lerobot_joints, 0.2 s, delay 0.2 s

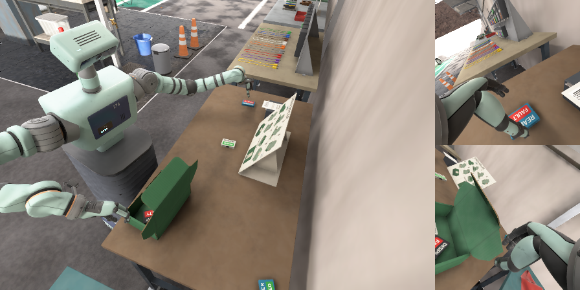R joints 112 108 -105 130 100 -28 18, 462 -268 1041, 23 17 -96, 79 55 28, 26, tips 12 20 105, 18 59 105, 3 58 105. L joints 15 57 38 68 41 -94 102, 379 793 902, 35 9 -93, 26 -96 1, 73, tips 13 4 104, 18 -82 105, 3 -82 105. Torso joints 218. Base. Camera 857 -378 1695, -36 59 -72, 84 55 4
{"right_j1.pos": 111.6, "right_j2.pos": 108.1, "right_j3.pos": -105.0, "right_j4.pos": 129.6, "right_j5.pos": 100.0, "right_j6.pos": -28.2, "right_j7.pos": 18.4, "right_grip.pos": 33, "right_thumb_x.pos": 12.2, "right_thumb_y.pos": 19.7, "right_thumb_z.pos": 104.6, "right_index_x.pos": 18.0, "right_index_y.pos": 58.7, "right_index_z.pos": 105.3, "right_middle_x.pos": 3.4, "right_middle_y.pos": 58.3, "right_middle_z.pos": 105.4, "left_j1.pos": 15.3, "left_j2.pos": 57.4, "left_j3.pos": 37.7, "left_j4.pos": 68.0, "left_j5.pos": 40.9, "left_j6.pos": -93.6, "left_j7.pos": 101.6, "left_grip.pos": 91, "left_thumb_x.pos": 12.8, "left_thumb_y.pos": 3.9, "left_thumb_z.pos": 104.3, "left_index_x.pos": 18.1, "left_index_y.pos": -81.9, "left_index_z.pos": 105.1, "left_middle_x.pos": 3.3, "left_middle_y.pos": -82.2, "left_middle_z.pos": 105.1, "t1.pos": 218.2, "forward.pos": 0.0, "left.pos": 0.0, "turn_left.pos": 0.0}

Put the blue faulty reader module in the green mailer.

{"right_j1.pos": 111.7, "right_j2.pos": 108.1, "right_j3.pos": -105.0, "right_j4.pos": 129.6, "right_j5.pos": 100.1, "right_j6.pos": -28.3, "right_j7.pos": 18.5, "right_grip.pos": 33, "right_thumb_x.pos": 12.4, "right_thumb_y.pos": 19.7, "right_thumb_z.pos": 104.7, "right_index_x.pos": 18.0, "right_index_y.pos": 58.7, "right_index_z.pos": 105.3, "right_middle_x.pos": 3.4, "right_middle_y.pos": 58.3, "right_middle_z.pos": 105.4, "left_j1.pos": 15.8, "left_j2.pos": 56.9, "left_j3.pos": 35.8, "left_j4.pos": 64.0, "left_j5.pos": 37.2, "left_j6.pos": -88.7, "left_j7.pos": 102.2, "left_grip.pos": 91, "left_thumb_x.pos": 12.9, "left_thumb_y.pos": 3.8, "left_thumb_z.pos": 104.3, "left_index_x.pos": 18.0, "left_index_y.pos": -82.0, "left_index_z.pos": 105.0, "left_middle_x.pos": 3.4, "left_middle_y.pos": -82.2, "left_middle_z.pos": 105.1, "t1.pos": 218.2, "forward.pos": 0.1, "left.pos": 0.1, "turn_left.pos": 0.0}
